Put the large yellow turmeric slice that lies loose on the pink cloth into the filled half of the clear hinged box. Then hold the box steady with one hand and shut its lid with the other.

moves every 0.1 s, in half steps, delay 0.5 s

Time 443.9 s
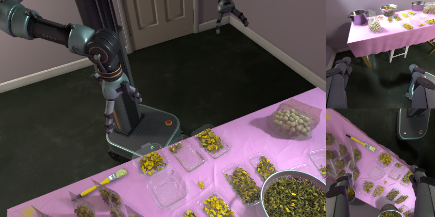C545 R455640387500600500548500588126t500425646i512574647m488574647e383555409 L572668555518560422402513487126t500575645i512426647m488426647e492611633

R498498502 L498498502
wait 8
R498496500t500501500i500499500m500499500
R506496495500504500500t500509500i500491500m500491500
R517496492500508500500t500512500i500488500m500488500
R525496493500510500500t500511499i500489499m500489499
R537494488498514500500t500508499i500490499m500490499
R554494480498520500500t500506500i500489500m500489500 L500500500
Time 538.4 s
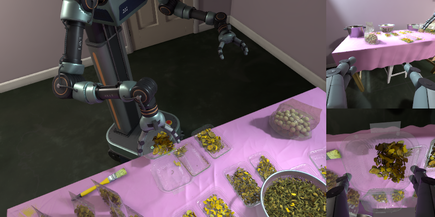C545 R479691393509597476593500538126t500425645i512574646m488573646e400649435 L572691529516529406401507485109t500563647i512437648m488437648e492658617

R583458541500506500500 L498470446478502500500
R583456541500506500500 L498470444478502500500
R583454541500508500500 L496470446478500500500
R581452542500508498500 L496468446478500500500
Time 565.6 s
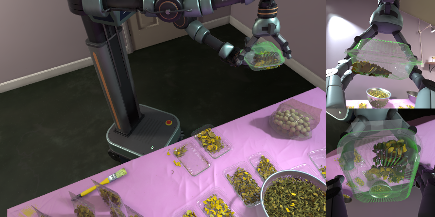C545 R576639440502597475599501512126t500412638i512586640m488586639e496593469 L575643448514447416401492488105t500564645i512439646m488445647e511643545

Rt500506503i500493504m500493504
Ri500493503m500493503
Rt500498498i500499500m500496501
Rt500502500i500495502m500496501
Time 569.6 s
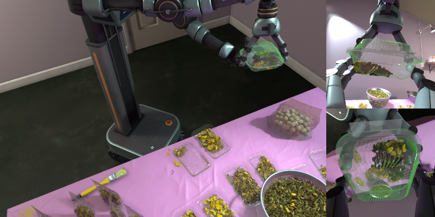C545 R575639440502597475599501512126t500424645i512574646m488574646e496593469 L575643448514447416401492488121t500572645i512432646m488435647e511643545

L492530535t500497500
L491532543t500497500
R483504494 L489534549
R468514485500498500500 L490534553
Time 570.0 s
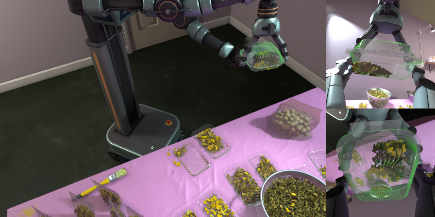C545 R576639440502597475599501512126t500424645i512574646m488574646e496593469 L575643448514447416401492489126t500574645i512431647m488432647e511643545

R453526473500496500500 L490526553
R442532464500494500500 L494516553
R431538459500494500500t500512504m500494503 L498510555
R425542454500492500500 L502504556
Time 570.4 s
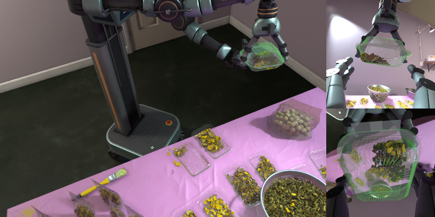C545 R575639440503597475599500512126t500424645i512574646m488574646e496593469 L574651456514447416401492488122t500570645i512431647m488432647e509647549

R422544450500492500500 L502500554
R422544452500492500500 L502498540
R421546452500492500500 L501496524
R420548450500492502500
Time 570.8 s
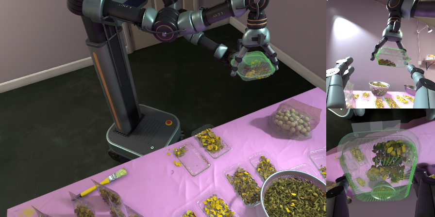C545 R565645434504597475599500515126t500424645i512574646m488574646e492612469 L573656467514447416401492488121t500569645i512431647m488432647e505653557

R420546450500492502500
R419544454500492500500 L498498500
R417546457500492500500
R417544457500492500500
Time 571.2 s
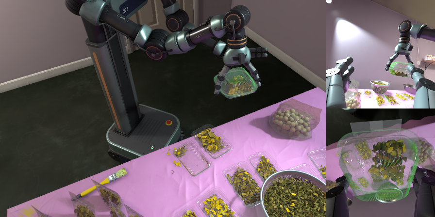C545 R549655423506597476598500521126t500425645i512575646m488575646e481631467 L574657477514447416401492488121t500569645i512431647m488432647e502657564

R419542458500494500500
R419542460500494502500
R415544459500492502500
R415544461500492500500
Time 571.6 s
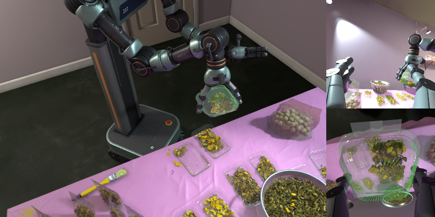C545 R532666413507597476596500527126t500425645i512575646m488575646e467645461 L574657478514447416401492488121t500569645i512431647m488432647e502657565

R412544463500492500500
R414542465500492500500
R412542465500492500500
R414540465502494500500
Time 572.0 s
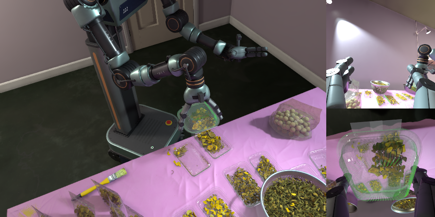C545 R514676403508597477594500533126t500425645i512575646m488575646e449653452 L574657478514447416401492488121t500569645i512431647m488432647e502657565

R414542465502494500500
R412542465500492500500
R418540468500492500500
R429544471500494500500
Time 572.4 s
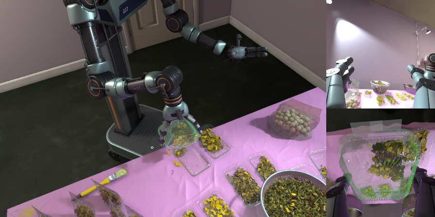C545 R495686395509597477592500539126t500425645i512575646m488575646e425655442 L574657478514447416401492489121t500569645i512431647m488432647e502657565

R448546479500496500500t500513504m500493502
R471546491
R490544499
R496536502
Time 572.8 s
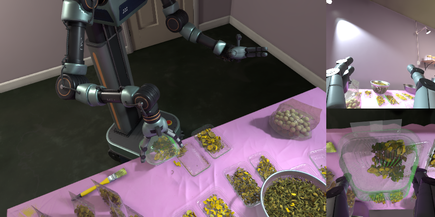C545 R477696387511597478590500544126t500425645i512575646m488575646e401647433 L573657478514447416401492489121t500569645i512431647m488432647e502657565

R498524502
R498514502
R500506502
hold
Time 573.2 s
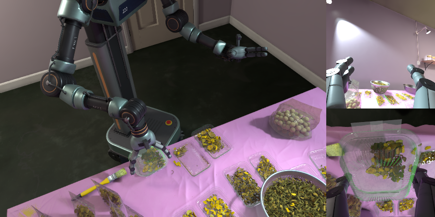C545 R467706383511597479589500546126t500426645i512575645m488575646e390641431 L573657478514447416401492488121t500569645i512431647m488432647e502657565

hold
hold
hold
hold
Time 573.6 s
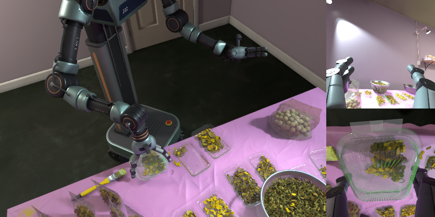C545 R467711383511597479589500546126t500426645i512575645m488576646e391644434 L574657478514447416401492488121t500569645i512431647m488432647e502657565

L500498502
hold
hold
L500500504
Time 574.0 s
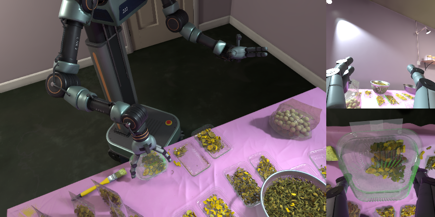C545 R467711383511597479589500546126t500426645i512575645m488575646e392645434 L573657478514447416401492488121t500569645i512431647m488432647e502657565

hold
L500498502
Rt500506502i500495502m500496501
Rt500501500i500500501m500500501
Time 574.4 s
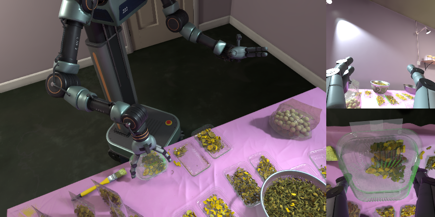C545 R467711383511597479589500546126t500426645i512575645m488575646e392645434 L574657478514447416401492488121t500569645i512431647m488432647e503657565

Rt500499500i500501500m500502499
Rt500498499i500502499m500503498
Rt500497499i500503499m500503498
Rt500495497i500505497m500505497
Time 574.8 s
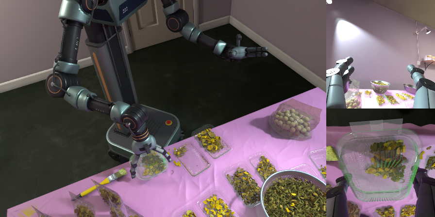C545 R467711383511597479589500546126t500426645i512575645m488575646e392645434 L574657478514447416401492488121t500569645i512431647m488432647e503657565

Ri500503498m500503499
Ri500501499m500501500
Rt500499500i500499500
hold
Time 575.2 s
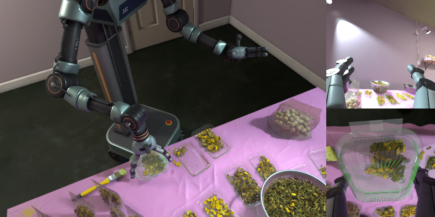C545 R467712383511597479589500546126t500423644i512578644m488578644e392645434 L574657478514447416401492488121t500569645i512431647m488432647e503657565

R498492502m500499500
R498482502
R498468504
R498456504498500500500
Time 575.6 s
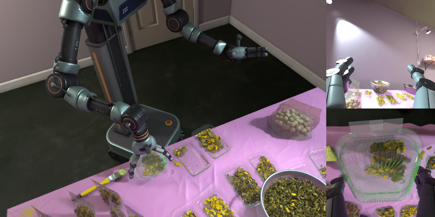C545 R467712383511597479589500546126t500418641i512582643m488581643e392645434 L574657478514447416401492488121t500569645i512431647m488432647e503657565

R496446504494500497500
R495444509487500493500
R491442513481500490500
R492444515479500488500
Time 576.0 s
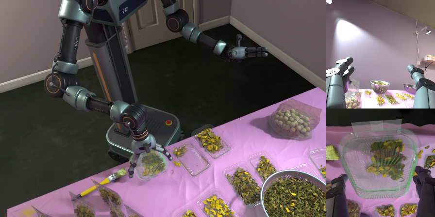C545 R467710383511597479589500546126t500418642i512580643m488580643e391644433 L574657478514447416401492488121t500569645i512431647m488432647e503657565

R494450517481500490500
R496466515487500493500
R497480508492498497500
R498490504496498498500
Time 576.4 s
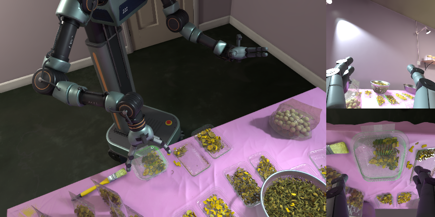C545 R467699384514595472589500546126t500418642i512580643m488580643e385636428 L574657478514447416401492488121t500569645i512431647m488432647e503657565

hold
hold
hold
hold
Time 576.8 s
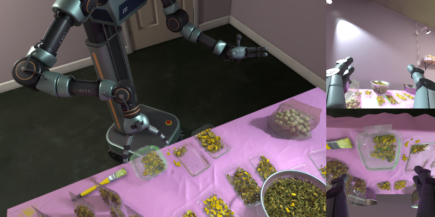C545 R466690386520590461589500546126t500418642i512580643m488580643e377622422 L574657478514447416401492488121t500569645i512431647m488432647e503657565

hold
R498496504
hold
hold
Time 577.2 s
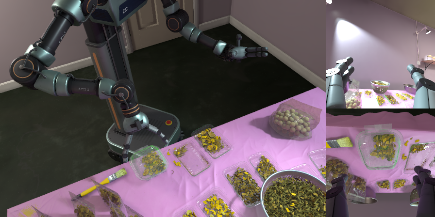C545 R466689386521589460589500546126t500418642i512580643m488580643e377619421 L574657478514447416401492488121t500569645i512431647m488432647e503657565

hold
hold
hold
hold
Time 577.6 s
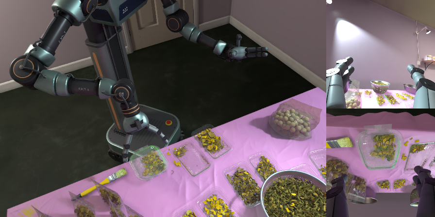C545 R466689387521589460589500546126t500418642i512580643m488580643e377619421 L574657478514447416401492488121t500569645i512431647m488432647e503657565

hold
hold
hold
hold
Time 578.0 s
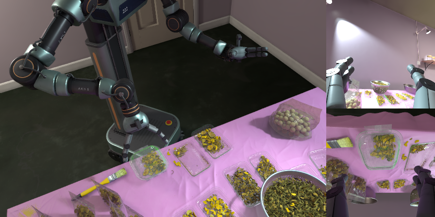C545 R466689387521589460589500546126t500418642i512580643m488580643e377619421 L574657478514447416401492488121t500569645i512431647m488432647e503657565

hold
hold
hold
hold
